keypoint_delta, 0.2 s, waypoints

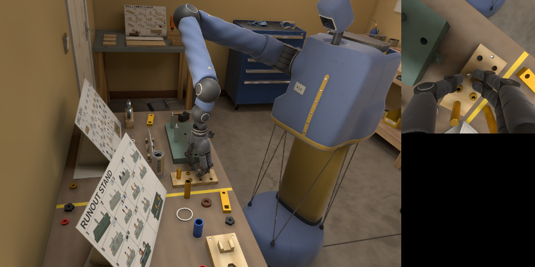R 52 802 984, 2 100 -2, 68 -3 -73, 19, tips 0 -22 177, 15 20 178, -15 20 178. Base. Camera 845, 4 53 84, 100 -8 0

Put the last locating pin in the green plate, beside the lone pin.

R500502500497500503504500497t500500500i500500500m500500500
